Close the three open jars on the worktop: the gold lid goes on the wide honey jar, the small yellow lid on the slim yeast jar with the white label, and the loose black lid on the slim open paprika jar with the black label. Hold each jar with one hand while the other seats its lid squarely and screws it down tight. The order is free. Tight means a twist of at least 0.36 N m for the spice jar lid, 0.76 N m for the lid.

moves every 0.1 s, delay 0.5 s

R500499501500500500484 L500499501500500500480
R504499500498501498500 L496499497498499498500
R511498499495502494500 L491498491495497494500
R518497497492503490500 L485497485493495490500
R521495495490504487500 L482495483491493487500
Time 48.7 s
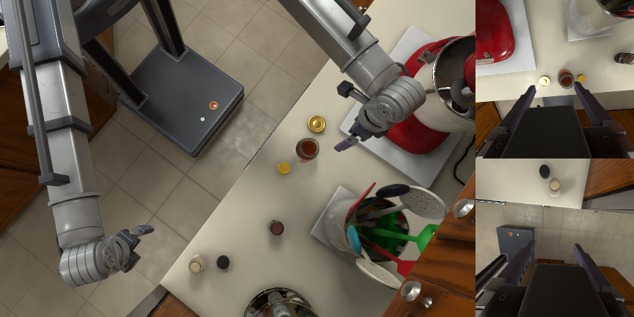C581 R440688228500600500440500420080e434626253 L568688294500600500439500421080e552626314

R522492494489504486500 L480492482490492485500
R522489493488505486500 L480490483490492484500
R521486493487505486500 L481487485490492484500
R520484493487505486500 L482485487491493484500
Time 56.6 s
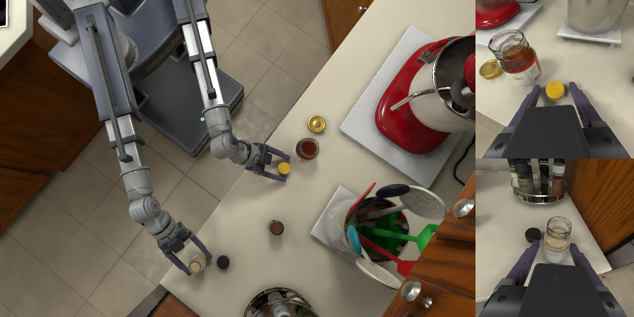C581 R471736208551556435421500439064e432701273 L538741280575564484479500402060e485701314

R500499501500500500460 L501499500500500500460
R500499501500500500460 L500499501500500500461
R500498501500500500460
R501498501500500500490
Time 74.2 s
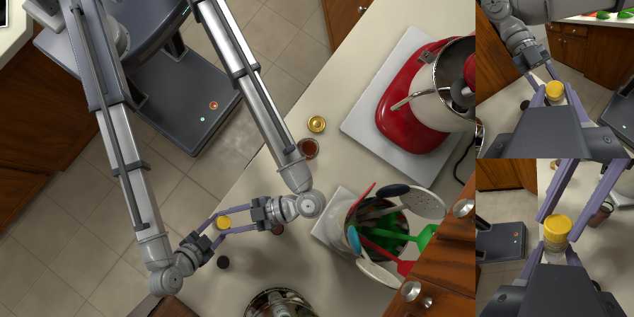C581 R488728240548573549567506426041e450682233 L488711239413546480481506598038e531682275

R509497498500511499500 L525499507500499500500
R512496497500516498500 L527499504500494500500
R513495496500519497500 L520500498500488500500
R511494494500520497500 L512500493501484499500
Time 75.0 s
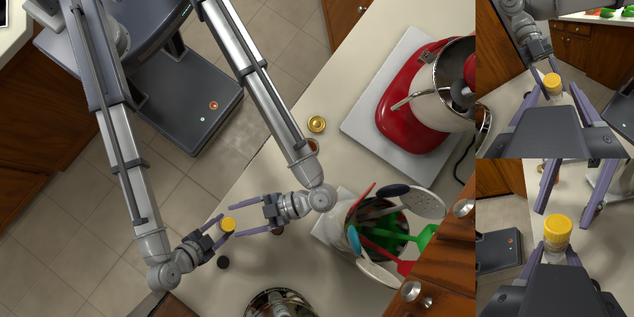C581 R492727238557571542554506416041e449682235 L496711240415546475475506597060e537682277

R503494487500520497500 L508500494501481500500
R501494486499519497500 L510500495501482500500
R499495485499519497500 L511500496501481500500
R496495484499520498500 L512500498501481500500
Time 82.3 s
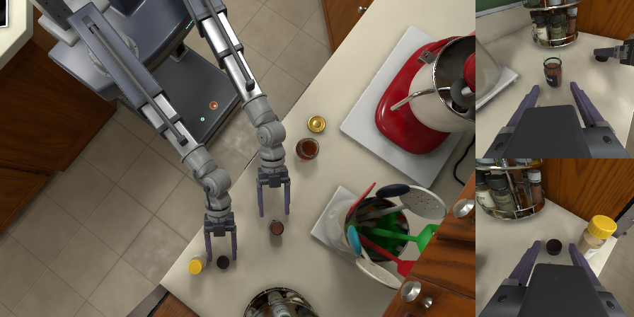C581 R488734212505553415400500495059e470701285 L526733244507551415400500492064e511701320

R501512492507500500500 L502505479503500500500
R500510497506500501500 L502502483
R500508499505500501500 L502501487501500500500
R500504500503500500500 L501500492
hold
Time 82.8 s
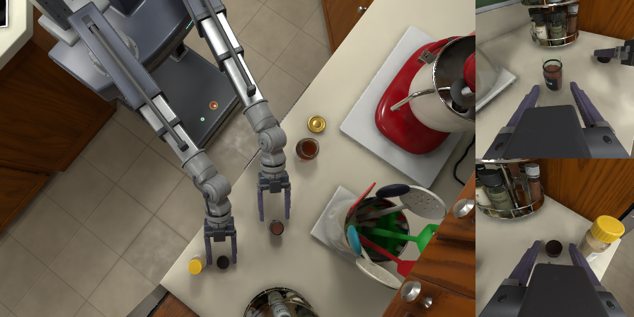C581 R488736210504556417400500495059e470701281 L526734241507553416400500492064e511701317

R500499501
R500499501500500500460 L500499501500500500460
R500499501500500500460 L500499501500500500460
R500499501500500500460 L500499501500500500460
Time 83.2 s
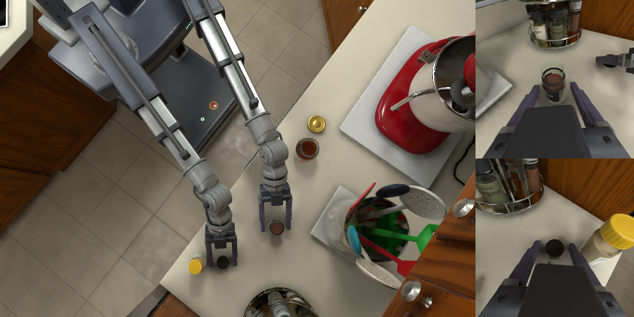C581 R488741207504563423400500495059e471701276 L527736233507556417400500492064e513701308

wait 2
R501498501500500500460 L500499501500500500460
R500498501500500500460 L500499501500500500460
L500499501500500500490
R500499500 L500499501500500500490
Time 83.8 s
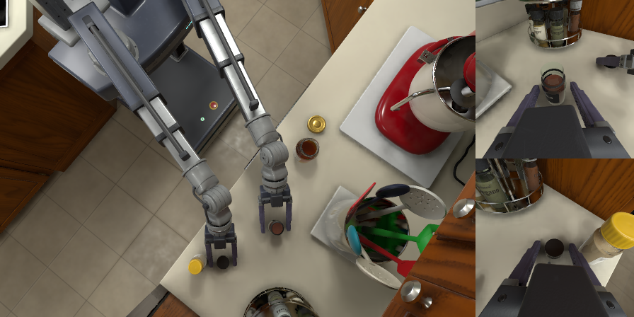C581 R488742207504564424400500495055e471701275 L527736233507556418400500492062e513701307

L500499501500500500490
hold
hold
hold
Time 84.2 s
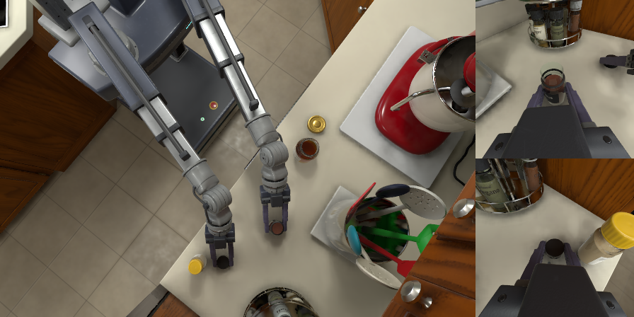C581 R488741208504564424400500495037e471701276 L527736233507556418400500492041e513701307

hold
R500496501 L500496501
R500490501e500492501 L500490501e499492500
R500481501e500483501 L500481501e499483500
R500473501e500478502 L500473501e499478501
R500468501e499475503 L500468501e499475502
R500467501e499476504 L500467501e499476503
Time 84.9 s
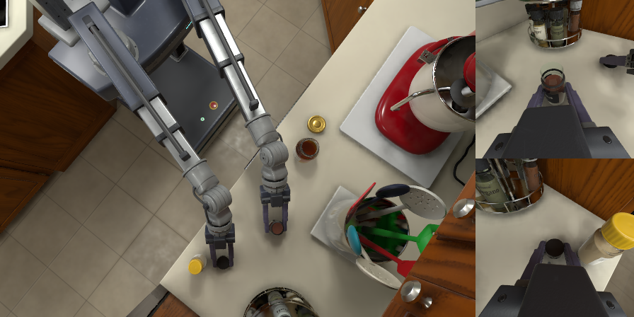C581 R488742207504565424400500495037e471701275 L527736233507556418400500492041e513701307

R500470501e500476502 L500469501e499476502
R500474501e500476500 L500474501501500500500e500476500
R500481501e500479498 L500481501e500479498
hold
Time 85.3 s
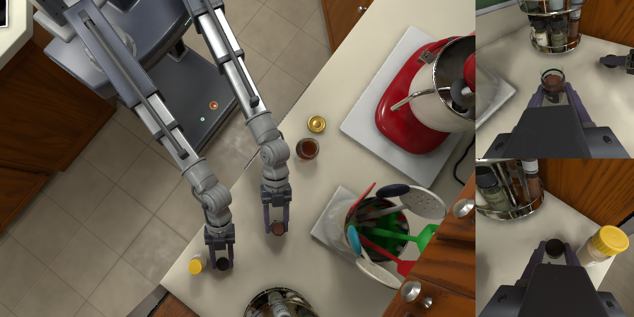C581 R488736207504564424400500495037e471695275 L527731233507556418400500492041e513695307

hold
hold
hold
L500498501
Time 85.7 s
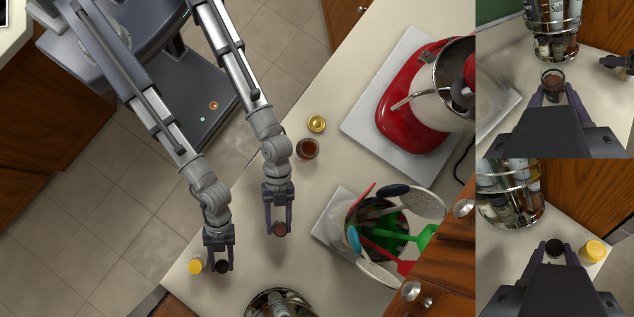C581 R488724207504564423400500495037e471685276 L527719233507555417400500492041e513685308

hold
R500497503499496500500 L494499498500503500500
R500495505498491500500 L487499493500508500500
R500494503497486500500 L479499489500512500500
R501494497497483500500 L476499488501515500500
R502493492497481499500 L474500489501517501500
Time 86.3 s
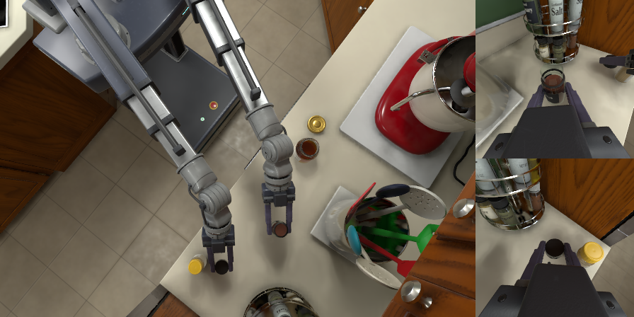C581 R488723207504564424400500495037e471682275 L527718233507556417400500492041e513682307

R503493491496481499500 L475500490501517501500
R503492492496481498500 L475500492501517500500
R503492494496480498500 L474500493501517500500
R503492495497480498500 L475499495501516500500
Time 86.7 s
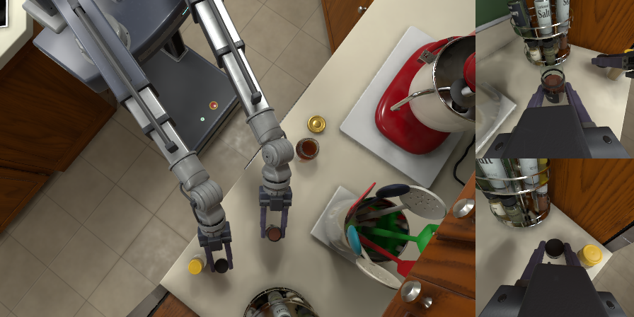C581 R488722208515562423402500481037e466682277 L521718229497556417400500504041e513682305

R503492497496480498500 L477500497501516500500
R503492499496481498500 L478500499501516500500
R502491501496480498500 L478500500501517500500
R501491503497480497500 L479500502501517500500
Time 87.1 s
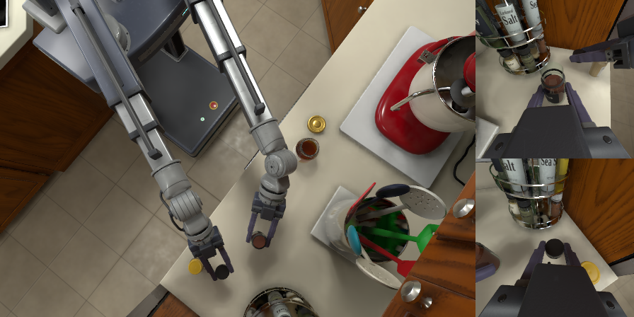C581 R489719204535559427410500456037e457682273 L511719225478558421404500527041e515682298

R500491505497480497500 L481500503500517500500
R499491507497481497500 L481499504500517500500
R498491509497480497500 L482500505501517500500
R497492510498480497500 L484500507501516500500
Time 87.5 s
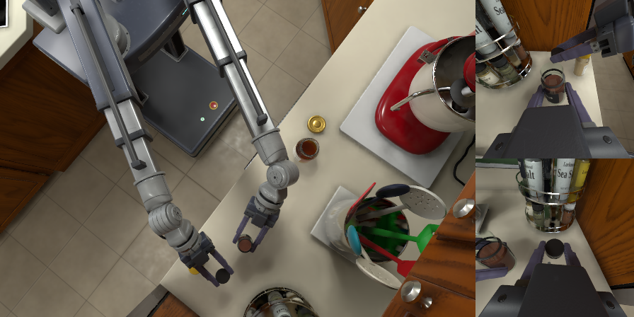C581 R490717203553555435423499437037e447682266 L503719224463558428411499545041e516682292

R495491512498480496500 L485500508501516500500
R493491514499481496500 L486500509500517499500
R491491515499481496500 L488500509500517499500
R490492516499481497500 L490500510501517500500
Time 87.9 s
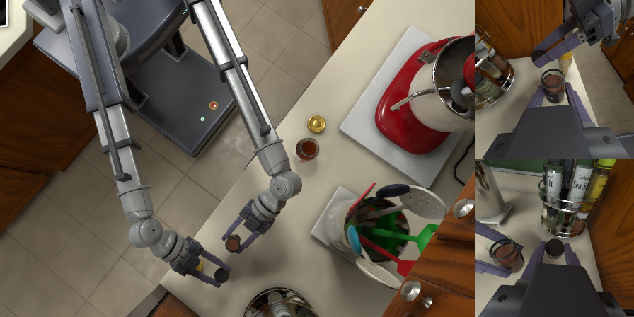C581 R490714204572550452445499416037e438682259 L493720224445559441426499567041e518682286

R489492518499480497500 L491500511501516500500
R487491519499480496500 L492500512501516500500
R486491520499481496500 L494500513500516499500
R484491521500481496500 L496500513500517499500
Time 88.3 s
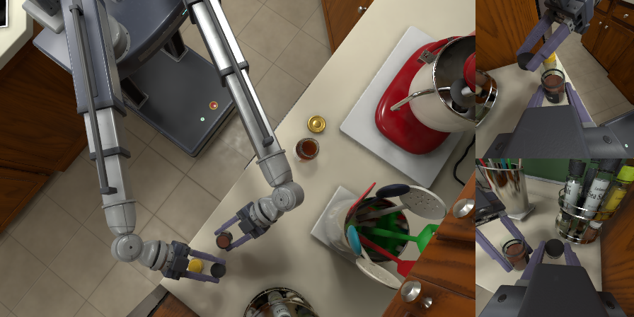C581 R487711209585545472469499405037e430682252 L487720227434560456444499583041e519682279

R483491522500480496500 L498500513501517499500
R483491523501480496500 L500500513501517499500
R484491524501481496500 L501500513501516499500
R488491526501482497500 L503499513500516500500
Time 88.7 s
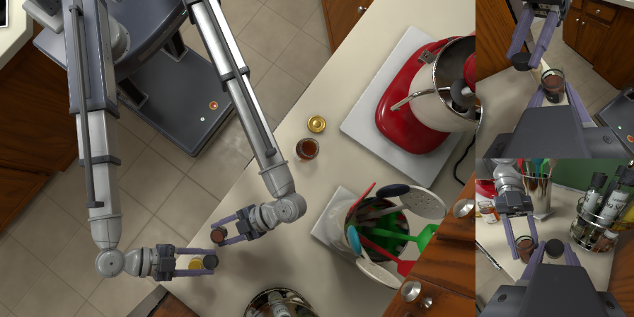C581 R482708216591541496496498400037e423682244 L484721231426561472464498593041e520682273

R494492526501483497500 L503499512500514500500
R505494525501487498500 L504500510500512499500
R514495522501491499500 L504500509500510499500
R514497516500495499500 L503499506500507500500
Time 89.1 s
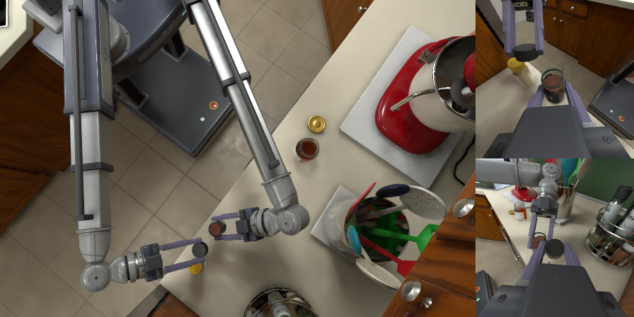C581 R476705224591536520523498403037e417682237 L483722236422563491487498599041e522682266

hold
hold
L500498501500500500500
R500498501
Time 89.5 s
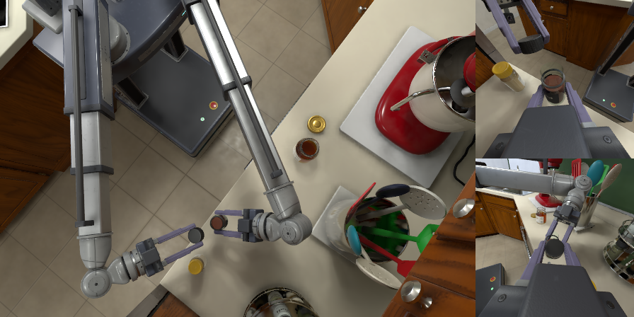C581 R475703234586533539542498409037e417682234 L484722240423563505505498600041e523682261

hold
hold
R500498502
hold
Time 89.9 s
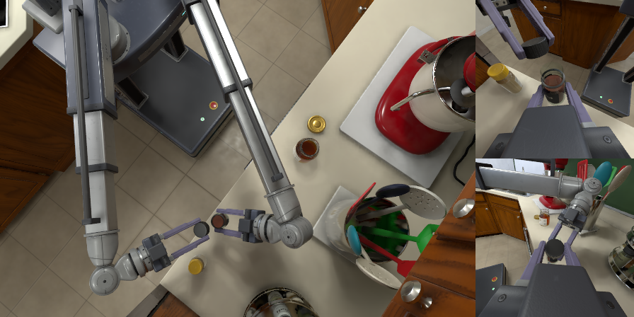C581 R478703236585532542545497411037e421682235 L484722241423563509510497600041e523682259

L501499502
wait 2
L500498501
R502498502
R507498504
R512499506
R515499508 L501499501
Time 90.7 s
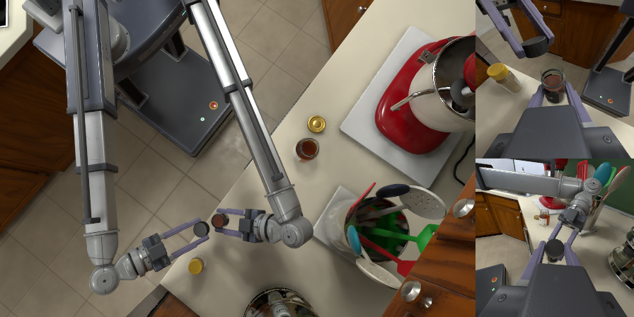C581 R478703237585532542545498411037e421682236 L485722241423563509509497600041e524682259

R515498508
R514498508 L501498501
R511499507 L500498501
R509499506
R507499505
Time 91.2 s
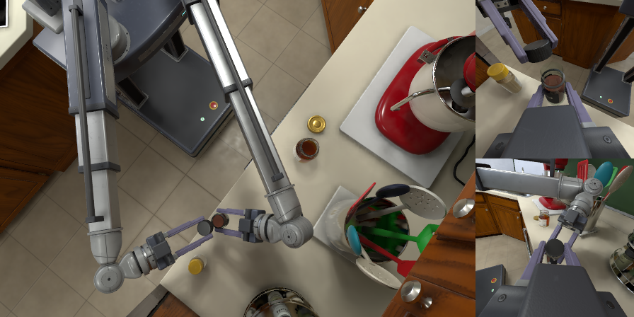C581 R480703238585532542545498411037e423682237 L485722241423563509510497600041e524682259

R506499504 L500498501
R504500503499500501500
R504503503498500502500 L500502501500500498500
R503506503497501503500 L501506501501500496500
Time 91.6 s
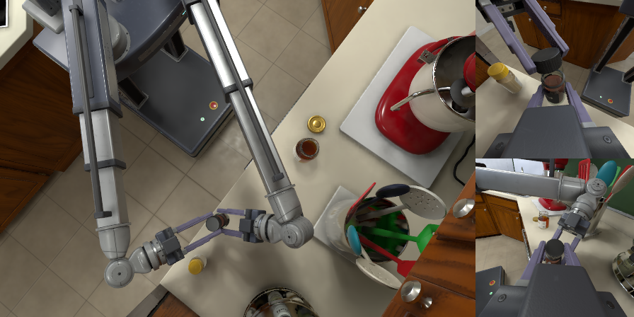C581 R485703240585532542545498411037e428682239 L485722241423563509510497600041e524682259

R503507503497501503500 L501507501501500494500
R503508503496500503500 L501508501501500494500
R502508503496500503500 L501508501501500494500
R502509503496500504500 L501508501501500494500
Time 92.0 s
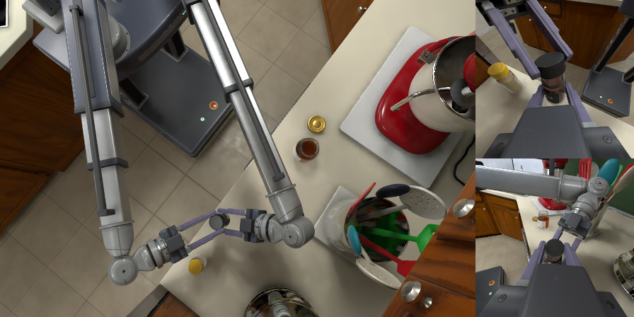C581 R487703241585533541545497411037e429682240 L485722241423563509509497600041e524682259

R501508502497500504500 L501507501501500494500
R500507501497500503500 L501505501500500495500
L500503501
hold
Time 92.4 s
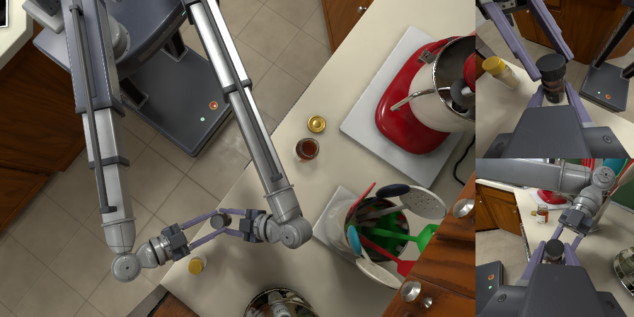C581 R488707241583540539544495410037e430682242 L486725241428568510509496599041e523682259

hold
R500500501500500501500 L499498501500500501500
R499501501 L499497501
R499501501 L499496502
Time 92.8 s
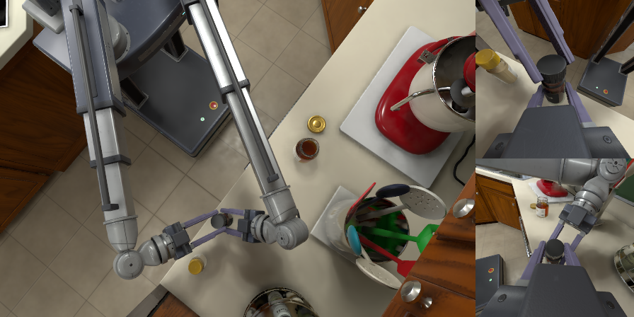C581 R488711241581545537544493410037e431682243 L487728241432573510509494599041e521682259

R500501502500501501500 L500497502500499501500
R501500502501506501500 L500497501498495501500
R501500501502511501500 L500498500497489501500
R500499501503516501500 L499498500496485500500
R501499501504518501500 L500498500496482500500
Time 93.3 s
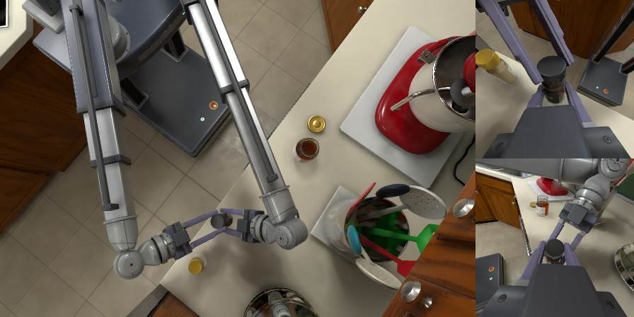C581 R488711241581546536544494410037e432682243 L487728241432573510509494599041e521682259

R501499500504519501500 L500498499495481500500
R501499500504519501500 L501498499495480500500
R500499500505520501500 L501498499495480499500
R501499501505519500500 L501498500496481499500
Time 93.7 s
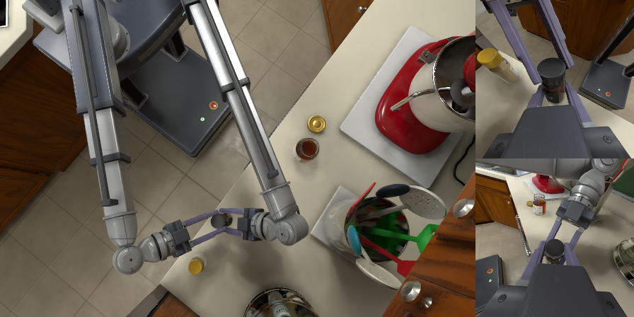C581 R488712241583547531537495407037e431682247 L487728241431572505502496600041e521682262

R501499500505519500500 L502498500496481499500
R501499500505519500500 L502498500496481498500
R500499500505520499500 L502498500495480498500
R500498501505520499500 L502497500495480497500
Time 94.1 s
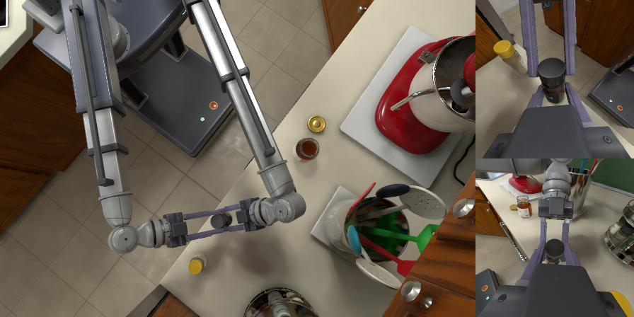C581 R488712241587547511512501401037e428682258 L487728241433572483476501597041e519682275

R500498501505519499500 L503497500495481497500
R501499500506518498500 L503497500496481497500
R500499500506518498500 L503498500496481496500
R500499500506518497500 L503498500496481495500
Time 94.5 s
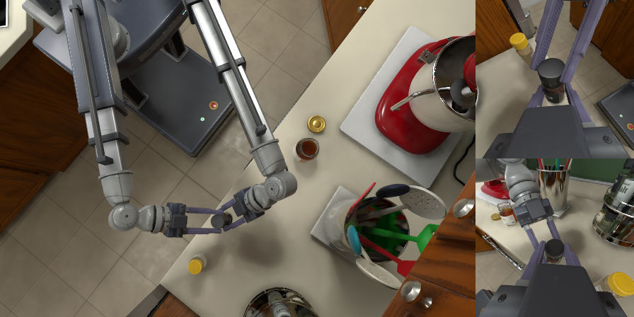C581 R488712240588547491486507401037e427682270 L487728240442572462452507587041e514682287

R500498501507518496500 L504497501496483495500
R501498501507517496500 L505497501496484494500
R500499500506514496500 L504497501496486494500
R500499500506511496511 L503496501497488495500
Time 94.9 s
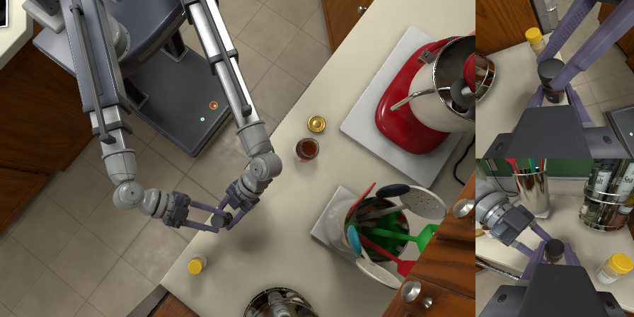C581 R488712240584547473463513408037e429682282 L488727240455571446433513573041e506682298

R500499500 L502497500498493497500
R501499501501502499500
hold
hold
